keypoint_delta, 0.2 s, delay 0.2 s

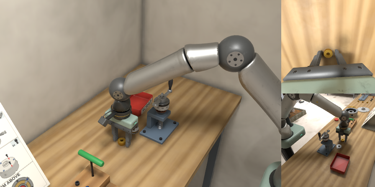R -55 729 775, 0 100 1, -84 -1 54, 46. Camera 747, 1 56 83, 100 -2 0

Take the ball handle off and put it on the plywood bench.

R500485500496499502504499498
